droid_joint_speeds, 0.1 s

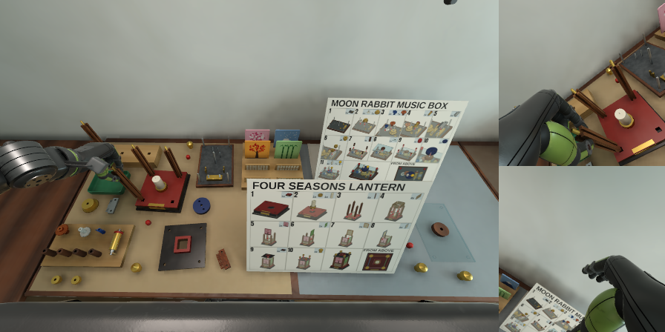R joints 116 48 -74 82 82 -97 32, 530 -289 572, -1 0 -100, 100 0 -1, 96, tips 15 -12 123, 21 106 124, 4 106 125, -13 107 122, -28 104 102. L joints 56 88 -75 124 48 -46 52, 411 358 194, 2 -1 -100, -100 3 -2, 4, tips 15 -32 124, 16 -57 125, 7 -45 63, -10 -43 56, -22 -42 50. Torso joints 475. Base. Head 0 55. Camera 95 1 683, 57 0 -82, 0 -100 0

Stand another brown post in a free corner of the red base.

[0.00, 0.00, 0.00, 0.00, 0.00, 0.00, 0.00, 0.00, 0.000, 0.000, 0.000, 0.000, 0.000, 0.000, 0.000, 0.000, 0.000, 0.000, 0.000, 0.000, 0.000, 0.000, 0.000, -0.02, -0.03, -0.01, -0.06, -0.01, 0.03, -0.01, 1.00, 0.000, 0.000, 0.000, 0.000, 0.000, 0.000, 0.000, 0.000, 0.000, 0.000, 0.000, 0.000, 0.000, 0.000, 0.000, 0.000, 0.000, 0.000, 0.00, 0.00, 0.00]
